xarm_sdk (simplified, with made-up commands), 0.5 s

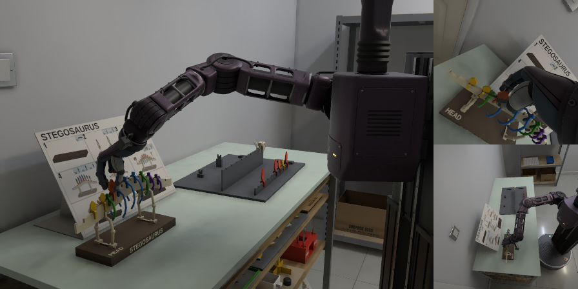R 631 -16 162, 4 -2 -100, 91 -41 5, 15, tips 12 26 104, 20 53 106, 6 53 105, -8 34 54, -18 33 48. Base. Camera 342 908 474, 4 -97 -22, -100 -4 0
arm.set_servo_cartesian([631.2, -16.1, 162.3, 177.4, 0.4, 65.8])
arm.set_gripper_position(158)
arm.move_thumb(12.4, 25.8, 104.4)
arm.move_index(19.8, 53.2, 105.6)
arm.move_middle(5.8, 53.5, 105.5)
arm.move_ring(-8.0, 33.6, 53.9)
arm.move_little(-18.2, 32.6, 48.1)
base.move(0.0, 0.0, 0.0)

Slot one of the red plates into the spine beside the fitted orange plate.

arm.set_servo_cartesian([631.6, -17.3, 178.3, 177.4, 0.4, 65.8])
arm.set_gripper_position(160)
arm.move_thumb(12.4, 25.1, 104.6)
arm.move_index(19.8, 53.3, 105.6)
arm.move_middle(5.8, 53.6, 105.4)
arm.move_ring(-8.0, 33.6, 55.8)
arm.move_little(-17.2, 32.8, 49.4)
base.move(0.0, -0.2, 0.0)
